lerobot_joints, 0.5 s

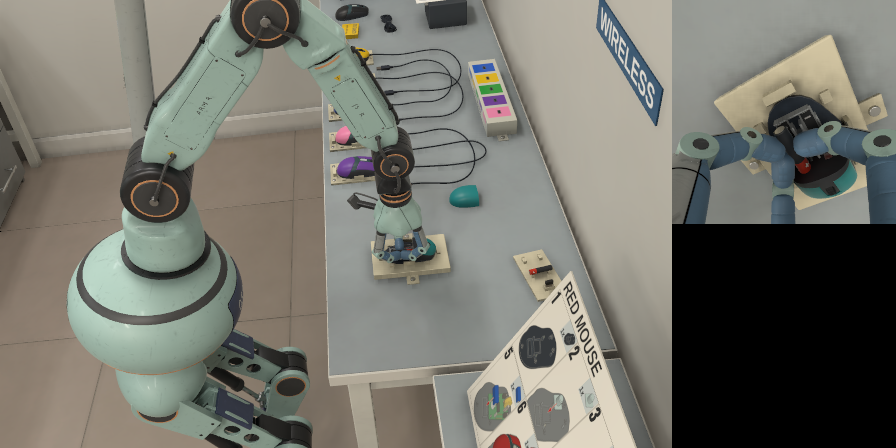R joints 0 24 123 1 23 -29, 377 -2 26, 0 0 -100, 88 47 0, 5, tips 0 -8 132, 15 9 133, -7 3 132. Torso joints 228. Camera 288 -1112 1083, -2 76 -65, 99 -7 -11
{"j1.pos": 0.4, "j2.pos": 24.2, "j3.pos": 122.8, "j4.pos": 0.8, "j5.pos": 23.1, "j6.pos": -29.5, "grip.pos": 4, "thumb_x.pos": 0.0, "thumb_y.pos": -7.8, "thumb_z.pos": 132.0, "index_x.pos": 14.7, "index_y.pos": 8.5, "index_z.pos": 132.5, "middle_x.pos": -6.7, "middle_y.pos": 3.0, "middle_z.pos": 132.4, "t1.pos": 227.6}

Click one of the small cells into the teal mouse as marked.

{"j1.pos": 0.4, "j2.pos": 24.2, "j3.pos": 122.8, "j4.pos": 0.8, "j5.pos": 23.0, "j6.pos": -29.4, "grip.pos": 13, "thumb_x.pos": 0.0, "thumb_y.pos": -18.3, "thumb_z.pos": 132.9, "index_x.pos": 16.2, "index_y.pos": 9.1, "index_z.pos": 132.6, "middle_x.pos": -15.5, "middle_y.pos": 8.9, "middle_z.pos": 132.3, "t1.pos": 227.6}
